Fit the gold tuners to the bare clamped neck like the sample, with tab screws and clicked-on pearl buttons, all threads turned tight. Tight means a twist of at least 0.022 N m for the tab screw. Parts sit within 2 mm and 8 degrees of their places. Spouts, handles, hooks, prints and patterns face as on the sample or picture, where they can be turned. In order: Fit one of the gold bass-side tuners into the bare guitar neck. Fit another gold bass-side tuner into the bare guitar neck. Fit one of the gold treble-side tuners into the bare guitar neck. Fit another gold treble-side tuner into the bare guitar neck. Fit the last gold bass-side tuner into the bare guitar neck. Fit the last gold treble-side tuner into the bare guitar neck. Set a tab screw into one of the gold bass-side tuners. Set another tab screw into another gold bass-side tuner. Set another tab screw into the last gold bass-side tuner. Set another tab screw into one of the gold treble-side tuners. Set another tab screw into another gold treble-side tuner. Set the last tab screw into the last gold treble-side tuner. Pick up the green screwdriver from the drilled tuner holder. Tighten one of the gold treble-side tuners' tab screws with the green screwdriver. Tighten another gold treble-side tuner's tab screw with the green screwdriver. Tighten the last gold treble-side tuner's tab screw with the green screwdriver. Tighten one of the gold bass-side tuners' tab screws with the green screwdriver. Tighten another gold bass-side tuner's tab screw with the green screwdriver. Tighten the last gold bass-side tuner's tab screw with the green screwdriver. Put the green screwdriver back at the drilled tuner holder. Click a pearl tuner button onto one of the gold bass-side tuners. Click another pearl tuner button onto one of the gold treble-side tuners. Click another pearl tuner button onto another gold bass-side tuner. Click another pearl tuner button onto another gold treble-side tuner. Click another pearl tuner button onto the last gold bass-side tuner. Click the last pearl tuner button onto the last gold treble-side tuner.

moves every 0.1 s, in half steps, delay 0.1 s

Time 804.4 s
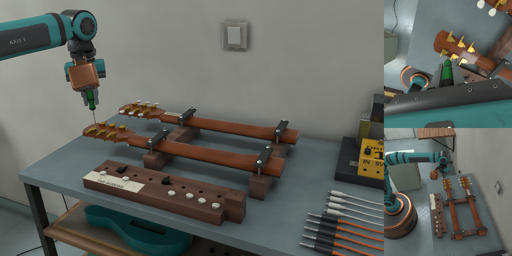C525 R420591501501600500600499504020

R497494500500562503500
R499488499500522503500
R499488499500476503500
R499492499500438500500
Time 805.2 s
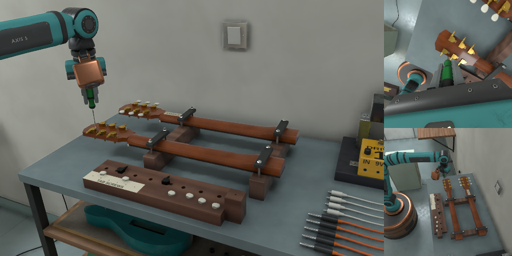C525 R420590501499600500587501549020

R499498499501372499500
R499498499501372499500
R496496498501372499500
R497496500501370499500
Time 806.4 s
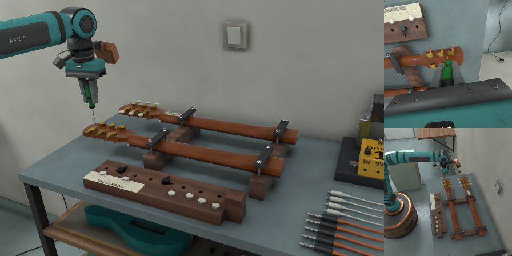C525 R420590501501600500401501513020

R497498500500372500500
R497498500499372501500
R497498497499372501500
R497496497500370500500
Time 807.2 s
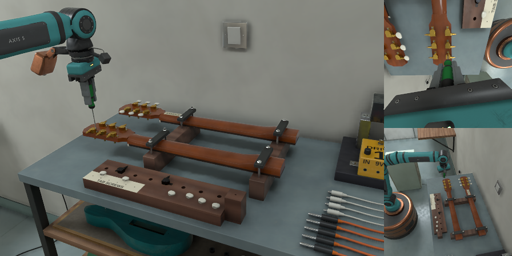C525 R420590501500600501496501400020

R499498499500386500500
R499498499500404500500
R497498497499440499500
hold
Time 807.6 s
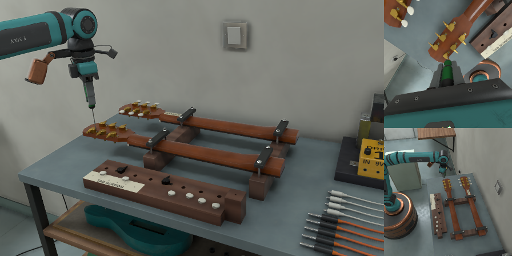C525 R420590501499600500555501417020

hold
R499496499
hold
hold
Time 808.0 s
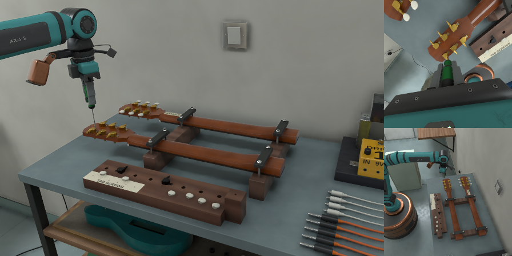C525 R420590501500600500557500418020

R500498497
R502500496
R502504496
R499508499
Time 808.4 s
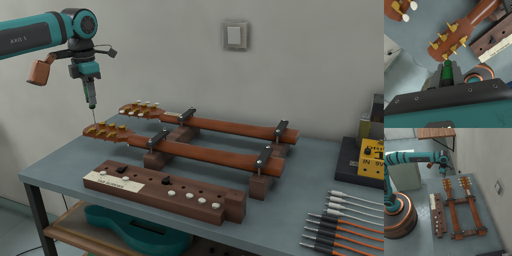C525 R420591501500600500557500418020

hold
R497502500500498500500
hold
hold
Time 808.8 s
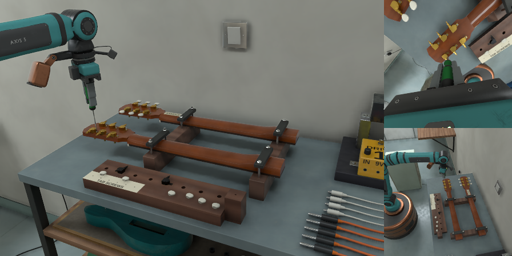C525 R420591501500600500558500418020

hold
R499502499501532501500
R497502500501566501500
R497502500500600500500
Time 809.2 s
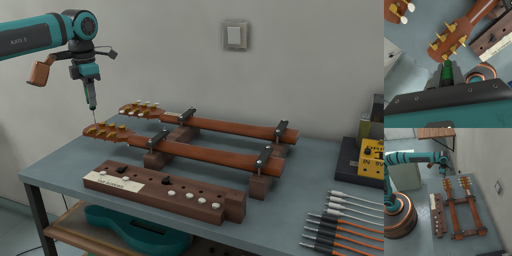C525 R420591501500600500542500409020

R497502500500616500500
R497502500500626500500
R499502499503630500500
R499502499501630499500
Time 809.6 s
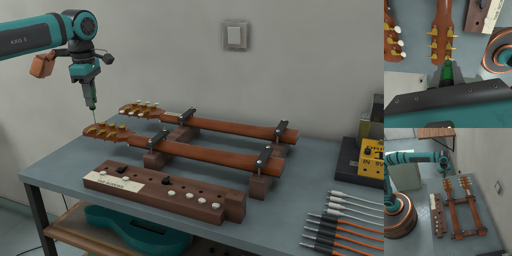C525 R420591501500600500467500406020

R499502499501630499500
R499502499500630500500
R499502499500630500500
R499502499500630500500
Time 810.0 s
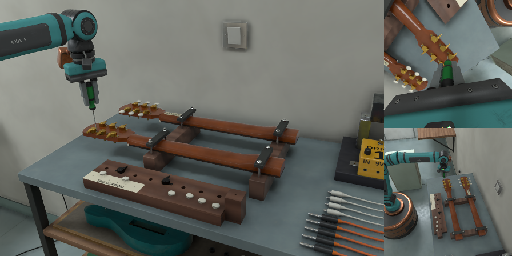C525 R420591501500600500408500460020

R499504499500632500500
R499504499499632499500
R499506499499630499500
R499508499499630499500
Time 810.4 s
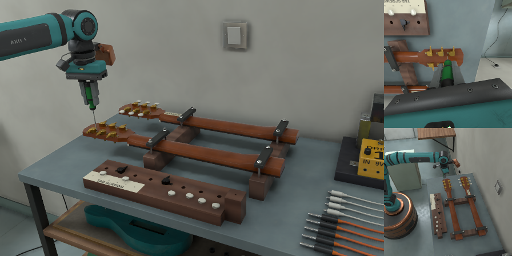C525 R420591501500600500409500542020

R497510497500630500500
R497510497500630500500
R499512499497630500500
R499514499496630501500
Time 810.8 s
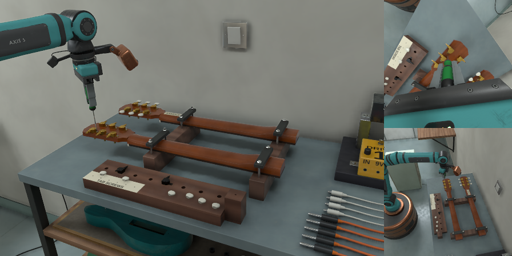C525 R420591501501600501469499595020

R499514499497630503500
R497514497499630501500
R497514497497630503500
R497514500497632503500
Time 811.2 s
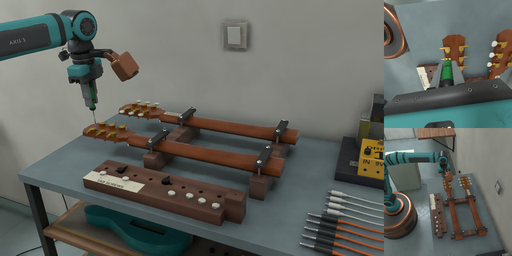C525 R420591500501600501549499587020

R497514500497632503500
R497514500497632503500
R497514500500628503500
R497514500500618503500
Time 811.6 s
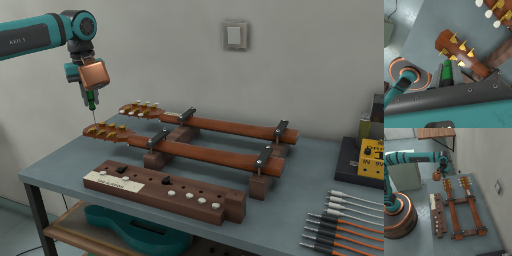C525 R420591501501600500597499523020

R497514500500598503500
R497514500500564503500
hold
hold
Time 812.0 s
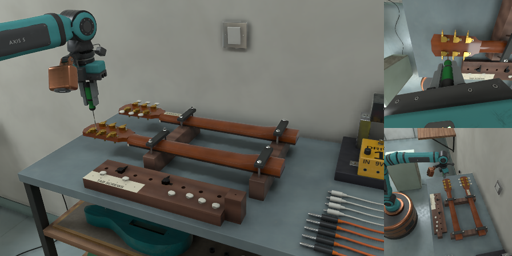C525 R420591500501600500598499478020

hold
hold
hold
R497492500
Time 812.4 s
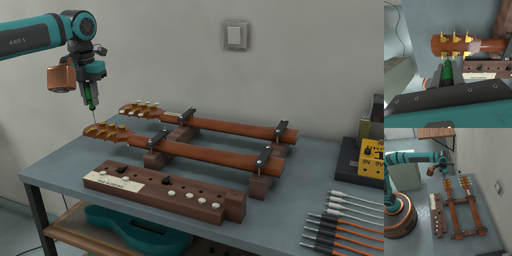C525 R420591500501600501597499477020

R497474500499494501500
R499470501499456501500
R499478499500410500500
R501492501500380500500
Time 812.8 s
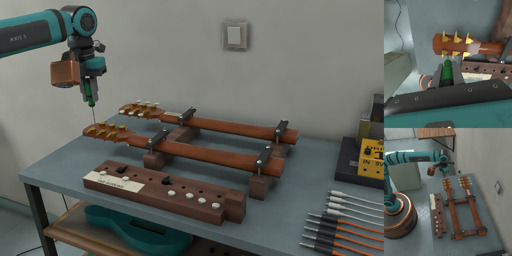C525 R420588501499600500600501503020

R500496503500372500500
R500498503500372500500
R500498503500372500500
R500498503501372499500
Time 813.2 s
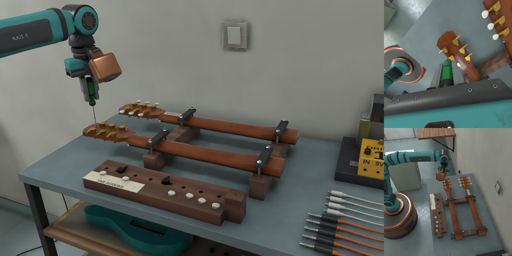C525 R421588502499600499566501575020

R500496503501370499500
R500496503501370499500
R500496503500370500500
R500498503500372500500
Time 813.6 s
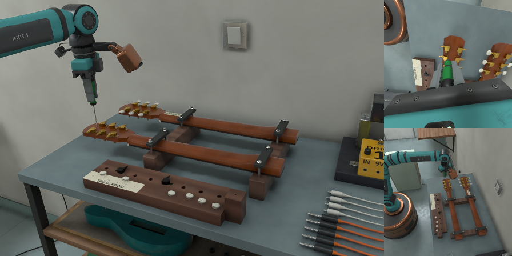C525 R421588502500600499488501599020

R500498503501372501500
R500498503501372501500
R500498503501370501500
R500498503500370500500
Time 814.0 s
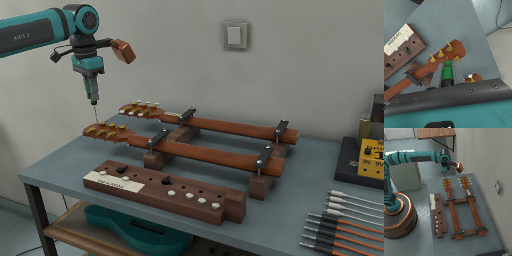C525 R422588503500600499419501558020

R500496503500370500500
R500496503501372501500
R500496503501372501500
R501498504501372501500
